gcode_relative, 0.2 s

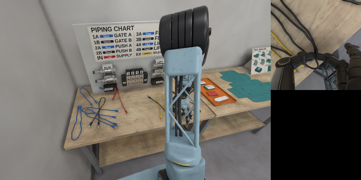R 477 -290 36, -4 -2 -100, -82 -56 4, 0, tips 0 -13 159, 30 95 176, 0 7 161, -30 94 176. Base. Head -16 40. Camera 22 179 750, 74 -21 -64, -28 -96 0

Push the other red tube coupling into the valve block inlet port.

G91 G1 X-3.2 Y-1.5 Z-13.4 A0.0 B0.0 C0.0 S0.5
